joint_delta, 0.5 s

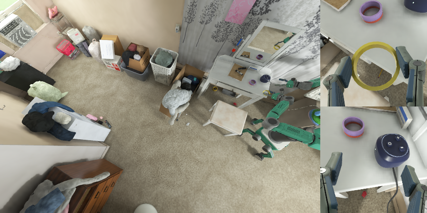R joints 71 37 97 114 23 68 71, 603 -122 552, 80 21 -57, 25 -97 0, 89. L joints 70 28 95 112 22 74 74, 572 53 523, 76 -21 -62, -28 -96 -1, 67. Torso joints 259. Base. Camera 671 1383 1771, 32 -13 -94, -52 -85 -6

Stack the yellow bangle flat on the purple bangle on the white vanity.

R499527500531504505502500 L528384508213554351408493 B500500500
